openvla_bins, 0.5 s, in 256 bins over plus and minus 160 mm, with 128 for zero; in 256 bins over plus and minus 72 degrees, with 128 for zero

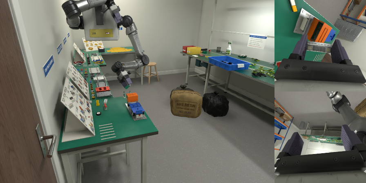R -154 -583 1412, 44 87 22, -20 -15 97, 94. L -77 -56 1414, 53 84 -10, 48 -39 -78, 59. Base. Camera 674, -1 -92 -40

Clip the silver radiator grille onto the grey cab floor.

128 128 128 128 128 128 255 137 132 123 92 59 162 133 128 128 128
